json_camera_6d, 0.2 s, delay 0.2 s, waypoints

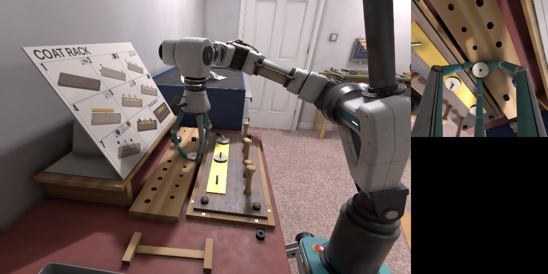R -35 56 665, -4 91 42, -37 -40 84, 46, tips 0 -27 201, 25 15 199, -28 16 199. Base. Camera 362, 3 -91 -42
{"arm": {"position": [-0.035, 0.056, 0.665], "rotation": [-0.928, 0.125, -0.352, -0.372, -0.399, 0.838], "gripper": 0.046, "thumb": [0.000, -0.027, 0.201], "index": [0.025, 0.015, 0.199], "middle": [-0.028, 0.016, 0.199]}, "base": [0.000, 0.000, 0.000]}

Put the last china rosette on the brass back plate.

{"arm": {"position": [-0.036, 0.057, 0.667], "rotation": [-0.926, 0.135, -0.353, -0.376, -0.404, 0.834], "gripper": 0.028, "thumb": [0.000, -0.019, 0.200], "index": [0.020, 0.011, 0.199], "middle": [-0.028, 0.017, 0.199]}, "base": [0.000, 0.000, 0.000]}
